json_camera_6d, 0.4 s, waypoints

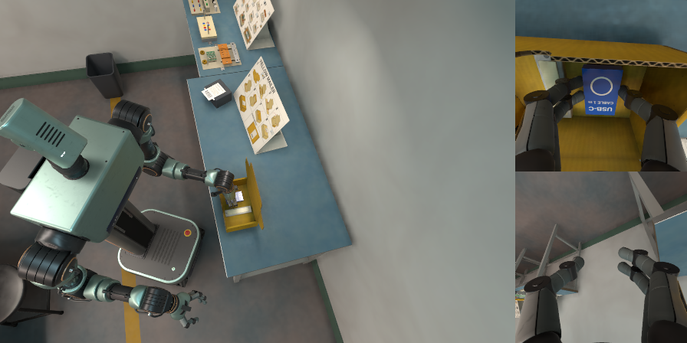R -224 527 1082, 44 50 74, 27 -86 43, 47, tips 0 -33 146, 12 32 147, -12 32 147. L -126 129 1404, 5 38 92, -24 -89 38, 45, tips 0 32 145, 12 -30 146, -12 -30 146. Base. Camera 2167, 8 -41 -91
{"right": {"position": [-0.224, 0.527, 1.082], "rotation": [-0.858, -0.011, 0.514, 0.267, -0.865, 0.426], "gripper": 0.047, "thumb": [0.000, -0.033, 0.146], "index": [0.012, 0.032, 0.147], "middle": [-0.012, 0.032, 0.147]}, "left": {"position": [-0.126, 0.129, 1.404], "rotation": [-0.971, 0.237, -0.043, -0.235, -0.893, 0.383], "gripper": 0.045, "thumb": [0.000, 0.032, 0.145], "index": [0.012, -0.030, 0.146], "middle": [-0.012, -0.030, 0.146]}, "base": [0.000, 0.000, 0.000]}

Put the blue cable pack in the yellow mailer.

{"right": {"position": [-0.225, 0.527, 1.082], "rotation": [-0.857, -0.012, 0.514, 0.267, -0.865, 0.425], "gripper": 0.047, "thumb": [0.000, -0.033, 0.146], "index": [0.012, 0.032, 0.146], "middle": [-0.012, 0.032, 0.147]}, "left": {"position": [-0.126, 0.129, 1.404], "rotation": [-0.970, 0.238, -0.043, -0.236, -0.892, 0.385], "gripper": 0.054, "thumb": [0.000, 0.037, 0.145], "index": [0.012, -0.036, 0.146], "middle": [-0.012, -0.036, 0.146]}, "base": [0.000, 0.000, 0.000]}
